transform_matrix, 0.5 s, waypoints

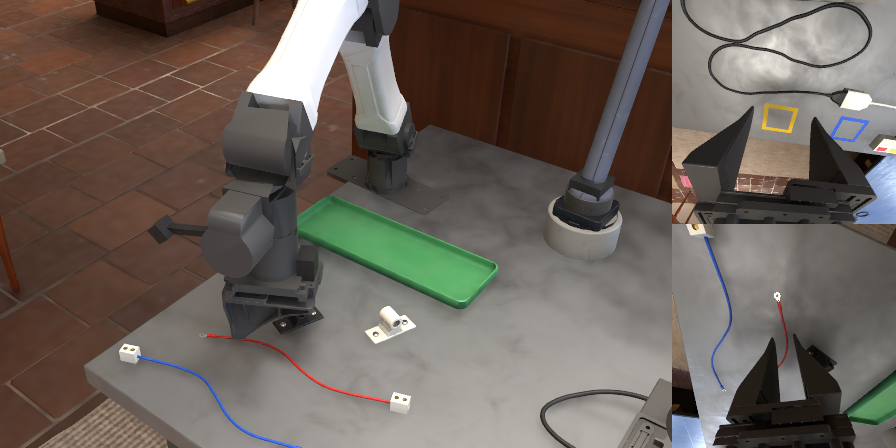R 458 -209 889, 1 0 -100, -84 -54 -1, 24. L 398 293 984, -1 1 -100, -6 100 1, 75. Camera 886 317 1495, -62 -54 -57, -66 75 0
right matrix: 0.538 -0.843 0.008 0.458 -0.843 -0.538 0.004 -0.209 0.001 -0.008 -1.000 0.889; gripper: 0.024
left matrix: -0.998 -0.056 -0.008 0.398 -0.056 0.998 0.006 0.293 0.007 0.006 -1.000 0.984; gripper: 0.075

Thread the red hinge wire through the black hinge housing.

right matrix: 0.546 -0.838 0.004 0.457 -0.838 -0.546 -0.007 -0.210 0.008 0.000 -1.000 0.872; gripper: 0.019
